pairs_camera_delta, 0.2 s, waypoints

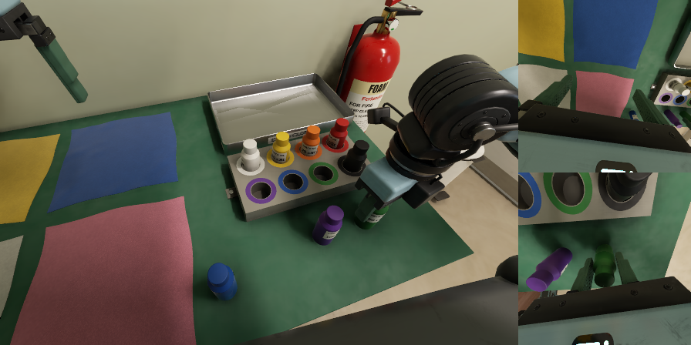R 197 61 384, 0 62 79, 89 -36 29, 39. L -303 -99 292, 0 62 79, 98 -17 13, 110. Base. Head -12 52. Camera 390, 0 -62 -79

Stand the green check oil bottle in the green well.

R: position x=+0 y=-5 z=-6 rotation rx=+0.0 ry=-0.5 rz=-0.3 grip=-16 | L: position x=+0 y=+0 z=+0 | base forward=-1 left=+0 turn_left=+0.0 | head pan=+0.2 tilt=+0.0
